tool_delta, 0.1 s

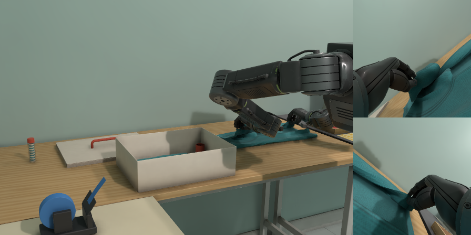R 527 452 1675, -28 72 64, -29 -70 66, 0, tips 14 37 102, 17 49 105, 3 48 105, -10 45 102, -23 46 92. L 276 429 1500, -28 72 64, 29 70 -66, 0, tips 13 -38 102, 18 -49 105, 4 -48 105, -10 -44 102, -24 -45 92. Base. Camera 492, 0 25 97, 100 0 0

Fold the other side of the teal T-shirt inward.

R500500500499500500500t501509497i500493498m500496499r500500500l500500500 L500503501501500500500t501493497i499508497m500503499r500500500l500500500 B500500500
